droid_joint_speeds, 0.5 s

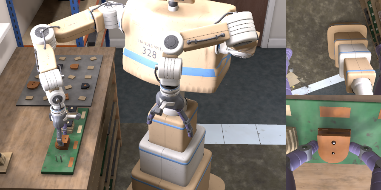R joints 86 41 -108 91 -70 -5 116, 396 -330 857, 0 -3 -100, 91 40 -1, 43, tips 0 -30 146, 0 30 146. L joints 131 12 -118 89 -72 40 -107, 412 161 1123, 0 0 -100, 0 -100 0, 126, tips 0 75 146, 0 -74 147. Torso joints 551. Base. Camera 1316 557 2022, -69 -38 -61, -46 89 -3

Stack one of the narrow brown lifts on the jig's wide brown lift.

[-0.03, -0.01, -0.01, -0.04, 0.03, -0.01, -0.02, 0.59, 0.000, -0.020, 0.003, 0.000, 0.027, 0.005, 0.00, 0.00, 0.00, 0.00, 0.00, 0.00, 0.00, 0.00, 0.000, 0.000, 0.000, 0.000, 0.000, 0.000, 0.000, 0.000, 0.000, 0.000]
